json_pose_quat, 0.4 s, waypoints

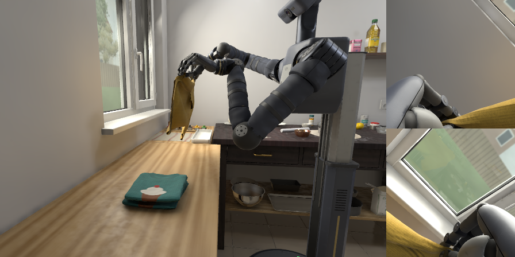R 539 -246 1271, 33 -21 -92, 94 0 34, 0, tips 15 40 125, 21 53 126, 2 48 126, -13 47 122, -28 49 109. L 539 115 1271, 77 28 -57, -54 -19 -82, 0, tips 15 -38 124, 21 -50 126, 5 -49 126, -13 -47 122, -28 -49 109. Base. Camera 378 980 1206, 13 -98 -17, -99 -13 0
{"right": {"position": [0.539, -0.246, 1.271], "rotation": [0.193, 0.705, 0.680, 0.049], "gripper": 0.000, "thumb": [0.015, 0.040, 0.125], "index": [0.021, 0.053, 0.126], "middle": [0.002, 0.048, 0.126], "ring": [-0.013, 0.047, 0.122], "little": [-0.028, 0.049, 0.109]}, "left": {"position": [0.539, 0.115, 1.271], "rotation": [0.381, -0.723, 0.512, -0.265], "gripper": 0.000, "thumb": [0.015, -0.038, 0.124], "index": [0.021, -0.050, 0.126], "middle": [0.005, -0.049, 0.126], "ring": [-0.013, -0.047, 0.122], "little": [-0.028, -0.049, 0.109]}, "base": [0.000, 0.000, 0.000]}

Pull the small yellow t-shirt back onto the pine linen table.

{"right": {"position": [0.540, -0.246, 1.271], "thumb": [0.021, 0.079, 0.103], "index": [0.019, 0.029, 0.115], "middle": [0.006, 0.036, 0.119], "ring": [-0.012, 0.047, 0.122], "little": [-0.028, 0.050, 0.109]}, "left": {"position": [0.540, 0.116, 1.271], "rotation": [0.380, -0.723, 0.512, -0.264], "thumb": [0.020, -0.075, 0.104], "index": [0.019, -0.028, 0.115], "middle": [0.005, -0.038, 0.119], "ring": [-0.012, -0.047, 0.121]}}
